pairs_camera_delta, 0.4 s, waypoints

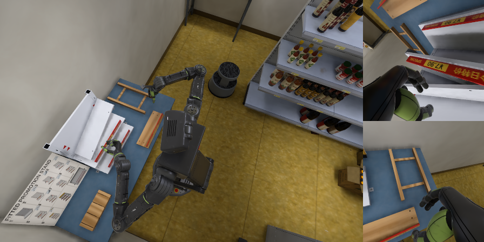R -217 -165 1226, -13 71 69, -40 -68 62, 50, tips 15 14 124, 24 79 126, 6 79 125, -10 40 66, -21 39 60. L -484 154 1060, -93 -33 13, -28 45 -85, 33, tips 15 -23 124, 24 -71 125, 6 -71 125, -10 -40 66, -22 -40 59. Base. Camera 1394, 8 -40 -91

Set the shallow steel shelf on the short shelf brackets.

R: position x=+0 y=+0 z=+0 thumb thumb_x=+0 thumb_y=+0 thumb_z=+0 index index_x=+0 index_y=+0 index_z=+0 middle middle_x=+0 middle_y=+0 middle_z=+0 ring ring_x=+0 ring_y=+0 ring_z=+0 little little_x=+0 little_y=+0 little_z=+0 | L: position x=+12 y=-11 z=-3 rotation rx=-15.2 ry=-8.4 rz=+21.1 grip=-1 thumb thumb_x=+0 thumb_y=+0 thumb_z=+0 middle middle_x=+0 middle_y=+0 middle_z=+0 ring ring_x=+0 ring_y=+0 ring_z=+0 little little_x=+0 little_y=+0 little_z=+0 | base forward=+0 left=+0 turn_left=+0.0
